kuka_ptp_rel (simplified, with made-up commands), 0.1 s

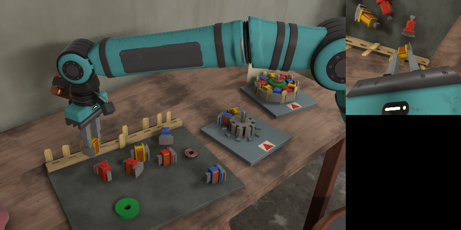R joints 25 28 73 0 79 19, 851 -361 95, 0 0 -100, 69 72 0, 24. Camera 855 439 710, -22 -79 -57, -96 27 0

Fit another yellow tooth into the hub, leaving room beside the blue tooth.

PTP_REL {A1 0.48, A2 -1.76, A3 1.69, A4 0.04, A5 -0.16, A6 -0.02}
GRIP(0.0)
